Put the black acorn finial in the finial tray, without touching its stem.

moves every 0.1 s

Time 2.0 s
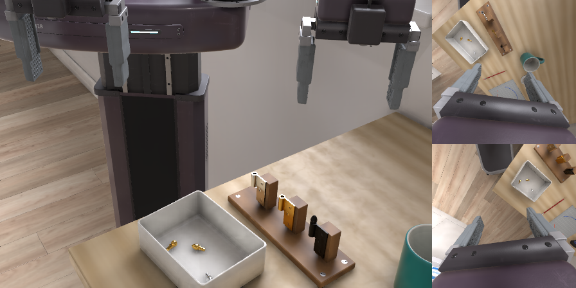C534 R459570381501600501599499488094e430469426 L538577379500600500599500488094e517468420

R499499501 L499499501500500500485
L498503502
L498511503500500500483
L497522504
L495532506500500500485
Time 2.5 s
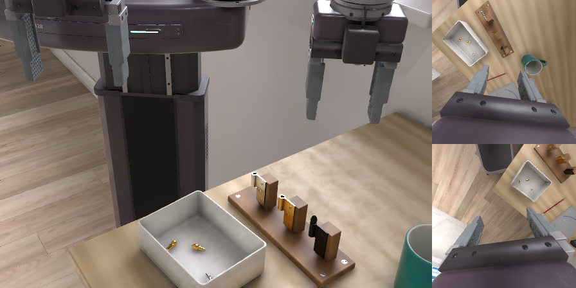C534 R459570381501600501599499488094e430469426 L537584380500600501599500488049e519470417

L494539507
L494544507499500499485
L495546507
L496545506499500500497
L496540505
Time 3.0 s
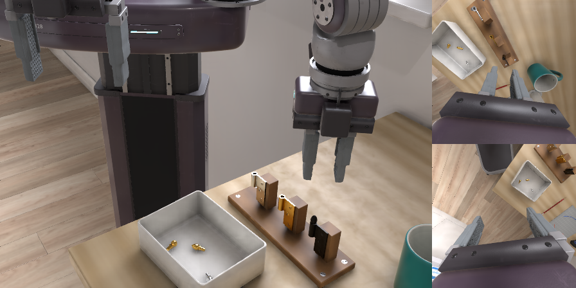C534 R459570381501600501599499488094e430469426 L535609383500600501599500488030e525484402

L497534504
L498525503
L499516503
L499509502
hold
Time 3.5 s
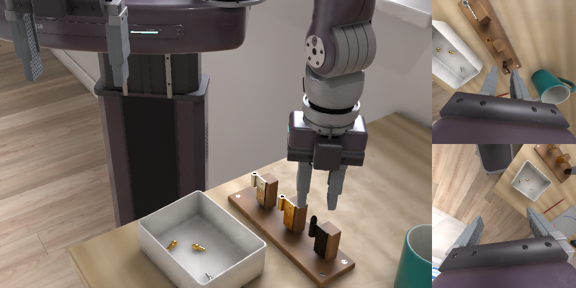C534 R459570381501600501599499488094e430469426 L534620383500600500599500488030e528494395

hold
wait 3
L499498502
hold
hold
hold
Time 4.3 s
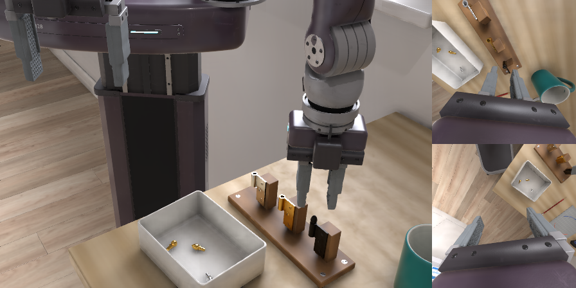C534 R459570381501600501599500488094e430469426 L534620384500600500599500488030e528494395

L499500501500500500497
L499506501
L500512501500500500496
Re501500500 L500514501e502515497
L500514502500500500497e501515499
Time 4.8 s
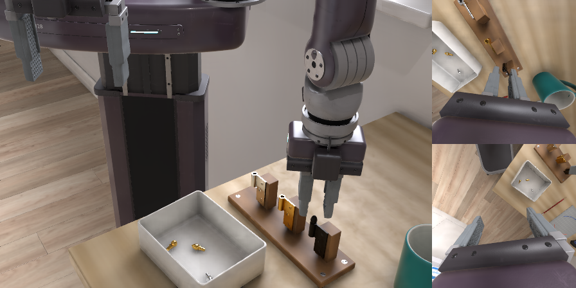C534 R459570381501600501599500488094e430469426 L534625384500600500599500488023e529499393

Re499502502 L499510502e501511499
L499506502
L499502501
hold
hold
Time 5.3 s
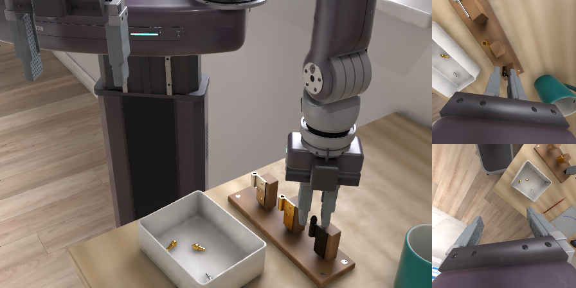C534 R459570381501600501599500488094e430470427 L534628384500600500599500488020e530502393

L499499501500500499496
L499499501
L499499501500500500496
L500499501500500500496
L500499501500500500496
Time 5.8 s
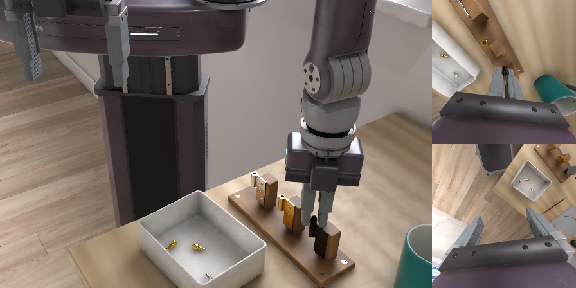C534 R459570381501600501599499488094e430470427 L534628384500600500599500488012e530502392

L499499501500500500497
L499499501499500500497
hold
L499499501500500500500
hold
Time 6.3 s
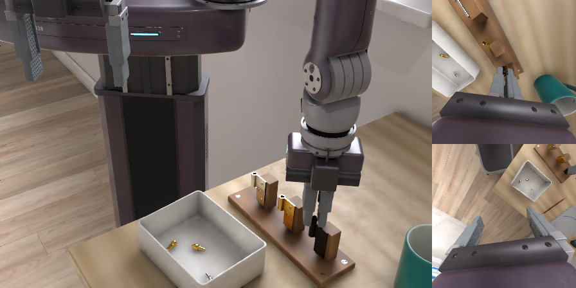C534 R459570381501600501599500488094e430470427 L535628384500600500599500488009e530502392

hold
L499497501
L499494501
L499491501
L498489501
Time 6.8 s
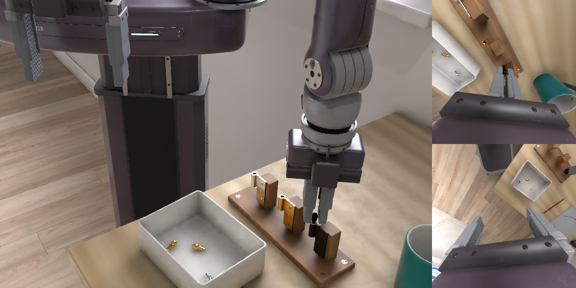C534 R459570381501600501599500488094e430470427 L535626384500600500599500488009e529500393

L496483501
L491477500
L476480498
L460487496
L452494495
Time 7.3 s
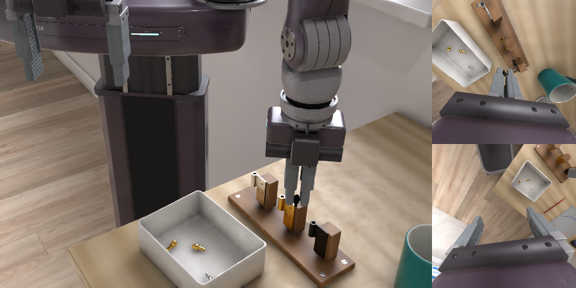C534 R459570382500600501599500488094e430470427 L527618383500600500599500488009e520492396

L450498495
Re500499500 L449500494e461501498
L450502495
L458510497
L468518498
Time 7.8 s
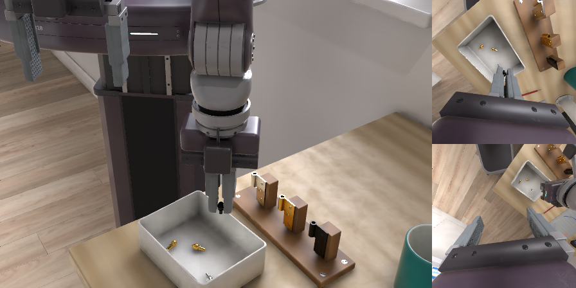C534 R459570382500600501599500488094e430470427 L499619379501600500599499488009e499494393

L482518498
L493515499
Re500499500 L498508501e499509500
hold
hold
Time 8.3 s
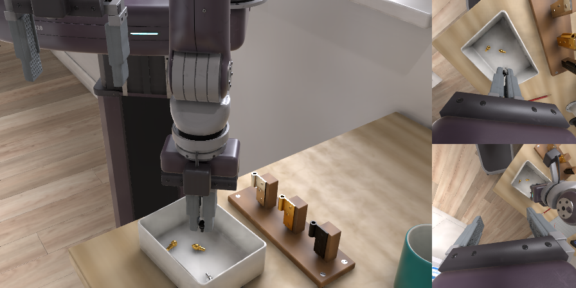C534 R459570381501600501599499488094e430469427 L495626378500600500599500488009e496500391

hold
L499508501
Re500499499 L500517501e499517497
L500523500
L500525501e498525487
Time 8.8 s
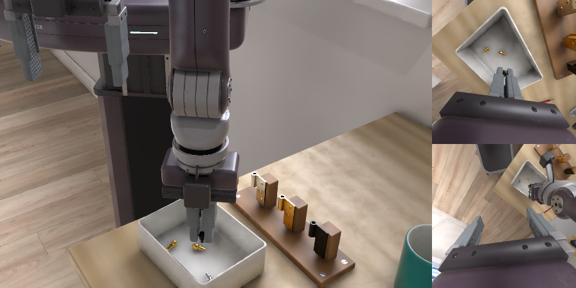C534 R459570381501600501599499488094e430469426 L495633378500600500599500488009e495506389

L500523502e497522486
L499518501e498517489
L499512501e498512493
L500507501e499508495
L500503501
